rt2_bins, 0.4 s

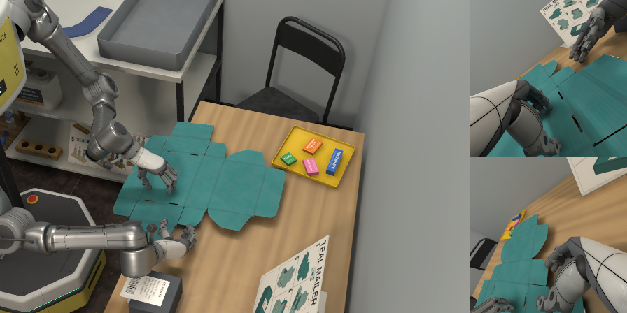R 702 -177 818, -28 91 -31, 89 13 -44, 54, tips 13 16 134, 25 86 136, 6 86 135, -11 87 131. L 592 -19 781, 18 0 -98, -98 1 -18, 55, tips 13 -16 134, 25 -87 135, 6 -86 135, -11 -87 131. Base. Camera 1025 -1110 2137, -12 69 -72, 97 22 5

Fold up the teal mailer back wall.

0 129 133 127 128 128 128 121 128 128 128 128 128 128 128 128 128 128 128 128 125 128 127 126 85 129 120 128 128 128 128 128 128 128 128 128 128 128 128 128 128 128
